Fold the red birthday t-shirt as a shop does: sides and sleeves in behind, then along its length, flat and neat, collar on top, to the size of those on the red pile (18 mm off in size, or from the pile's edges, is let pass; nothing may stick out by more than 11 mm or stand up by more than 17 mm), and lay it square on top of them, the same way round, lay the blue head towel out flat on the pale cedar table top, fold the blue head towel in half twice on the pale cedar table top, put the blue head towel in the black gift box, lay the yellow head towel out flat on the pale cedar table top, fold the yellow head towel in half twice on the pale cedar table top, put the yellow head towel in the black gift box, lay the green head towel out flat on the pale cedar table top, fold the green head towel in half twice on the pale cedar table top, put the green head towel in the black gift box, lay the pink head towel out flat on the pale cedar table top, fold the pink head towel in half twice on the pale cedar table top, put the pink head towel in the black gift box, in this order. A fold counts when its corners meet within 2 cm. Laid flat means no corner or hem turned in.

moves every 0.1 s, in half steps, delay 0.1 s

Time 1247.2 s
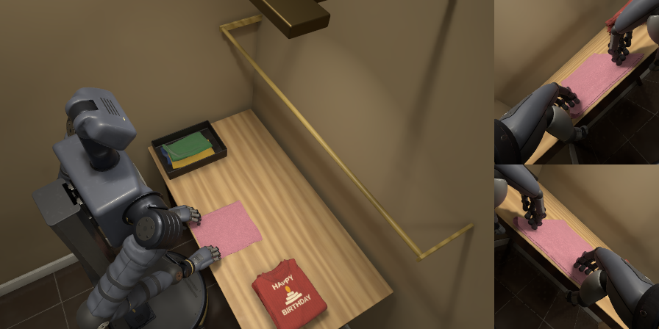C555 R475867390526594523570466563049t515515625i521579625m504580625r487579622l472581609e401786315 L455867427533594508409534478049t515485624i521421625m504421625r487422621l473420610e343807440

R496504498504500495500t500501500i500499500m500499500l500496500 L497504496503500495500t500499500i500501500m500501500r500505500
R495504497508500493500t500505500i500497500m500497500r500497500l500498500 L496504498502500492500t500495500i500503500m500503500r500503500l500502500
R493502497508500493500t500501500i500497500m500497500 L495502497502500492500t500499500i500503500m500503500r500501500
R494502499506500492500t500504500i500495500m500495500r500497500l500497500 L495502497502500490500t500496500i500504500m500505500r500502500l500502500
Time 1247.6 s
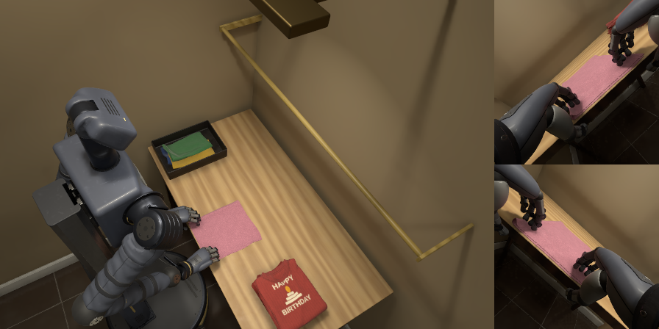C555 R474867389530591527568460561042t515520624i521576625m504578625r487574622l472576609e395785321 L455867426538592510411539478041t515480624i521424625m504422625r488427621l472425610e342806437

R494502499507500490500i500495500m500495500e483498527 L495502496502500490500i500504500m500505500r500502500
R495502497509500491500t500503500i500495500m500495500r500497500l500496500 L495502496502500490500t500497500i500504500m500505500r500504500l500504500
R493502497508500493500t500503500i500495500m500495500 L493502497502500490500t500497500i500504500m500505500
R495502497509500491500t500504500i500495500m500495500r500496500l500497500 L493502497503500488500t500497500i500504500m500505500r500504500l500504500e497498507
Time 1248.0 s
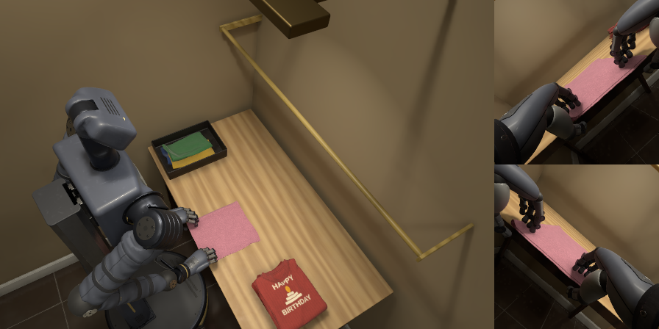C555 R473867389535588532566453559035t515523624i521572625m504574625r487571622l472572609e393785325 L454867425544589511413545479035t515477624i521428625m504426625r488430621l472428610e340805435

R493502497510500489500m500495500e494502517 L493504497504500486500t500497500i500504500m500505500e500502515
R493502497510500489500t500504500i500495500m500495500r500496500l500497500e498504510 L494504495502500486500t500499500i500501500m500501500r500503500l500503500e504506524
R493502497510500487500t499500500i500499500m500499500r500496500l500496500e501506507 L494504495502500486500t500494499i500503499m500503499r500503500l500503500
R495502497512500488500t500505499i500496499m500498499r500495500l501495500e505508504 L495502496503500484500t500497500i500505500m500506499
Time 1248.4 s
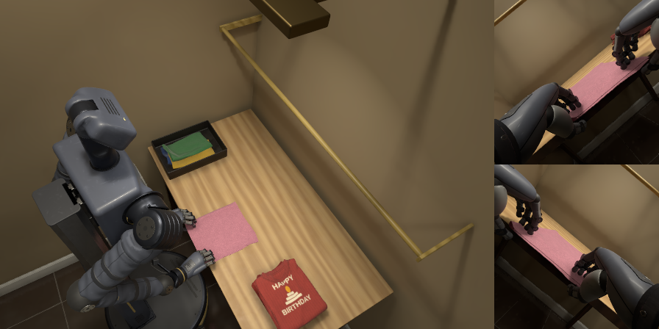C555 R472867389542582538561443555026t515527624i521567626m504569626r487567622l472569609e391785328 L453868425553584513418554480029t516474624i521431625m504429626r488433621l472431610e340805439

R495502497510500489500t500502500i500497500m500496500r500499500l501498500e508508502 L497502496503500484500t499497500i500504500
R496502498509500491500t500505499i500496499m500498499r500497500l500497500 L496502498503500488500t500501500i500501500m500502500r500502500l500502500
Rt501509497i500494498m500497499l500497500 Lt500494499i500502499m500501500r500503500l500503500
Rt500501500i500499500m500499500r500497500 Lt501488497i500506498m500503499r500503500l500503500
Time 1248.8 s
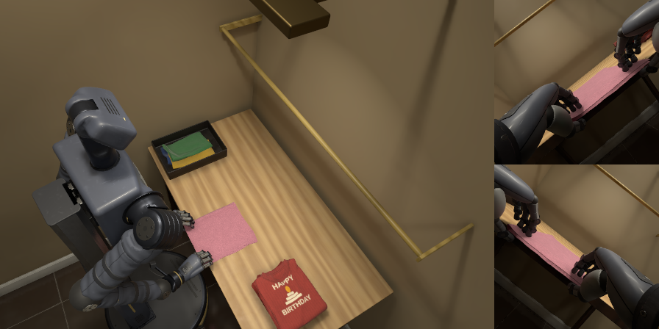C555 R471867388548576543557435551017t515532623i521564625m504566625r487562622l472564609e392786329 L452868424561578515424563481021t515471624i521435625m504434625r488436621l472434610e342806445

Rt500504499i500497499m500498500r500498500l500498500 L500500500500500500500t501484496i499508498m500504499
Rt500507499i500494499m500497500 Lr500502500l500502500
Rt501511497i499493498m500496499r500498500l500499500 Lm500504499r500502500
Rt501506498m500497499l500498500 L500502500t500500501i500502500m500502500r500502500l500502500
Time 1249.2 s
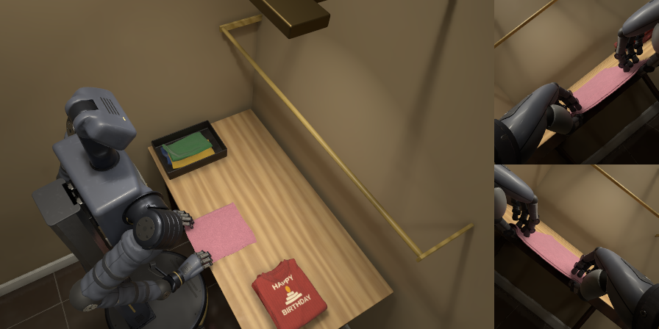C555 R471867388549576544557435550008t516539622i521561624m504563625r487560622l472562609e392786329 L452867424561578515425563481006t516459621i520439624m504436625r488439621l472437610e342806445

Rt500501500i500496500m500498500r500497500l500497500 Lt499504501i500500501m500501500r500502500l500502500
Rt500497501i500497500m500499500 Li500501500
Rt500496501i500498500 Lm500502500r500502500l500502500
Rt500497501l500499500 Lt500502501i500501500
Rt500497501i500499500 Lt500503501i500500501m500501500
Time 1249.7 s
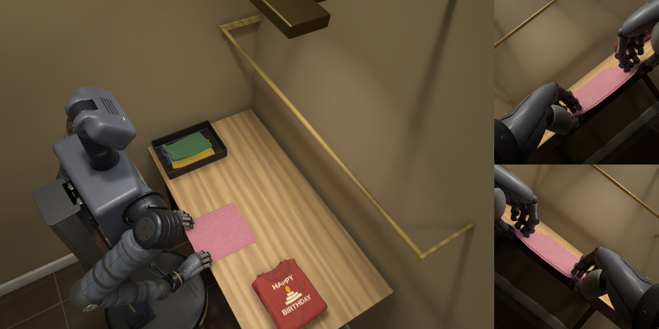C555 R471867388549576544556435550010t516537623i521561625m504562625r487558622l472559609e392786329 L452867424561578515425563481010t515463622i520439624m504437625r487441622l472440610e342806445

hold
Rt500498501 Lt500503501
hold
Rt500498500i500499500 Lt500499500m500501500
R500500500t500499500i500499500r500500499l500501500e502500490 L500500500t500494499i500503499m500503500r500501500
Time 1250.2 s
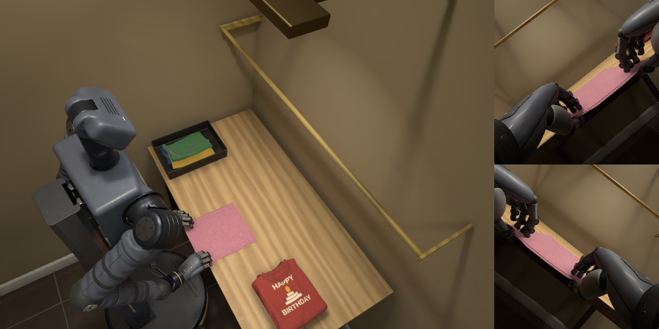C555 R471867388549576544556435550013t516533624i521561625m504562625r487558622l472559609e392786329 L452867424561578515425563481014t515466624i520438625m504437625r487442621l472440610e342806445

R498498499t499501500i500498500m500497500r500501500l500503500e504498486 L499498497t501490497i500505498m500504499
R498498499t500506499i500497499m500499500r500499500l501500500e504496486 L499496497t501487495i500508497m500505498l500501500
R496496500t501512497i500494498m500499500l500499500e503496488 L497494496t501489496i500508498m500505498r500501500
R496494500t502516495i500492497m500497499r500497500l500498500e501496487 L496494498t500496499i500504499m500502499
